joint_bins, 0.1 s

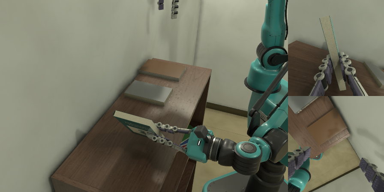R joints 28 10 77 0 90 -28, 460 -403 247, 0 0 -100, 0 -100 0, 116. L joints 13 40 136 86 63 -54, 742 112 95, 65 -76 -7, -60 -57 56, 17. Torso joints 184. Camera 993 644 639, -31 -76 -58, -93 38 0

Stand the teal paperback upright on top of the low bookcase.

128 128 128 128 128 128 255 125 129 128 128 122 108 0 128
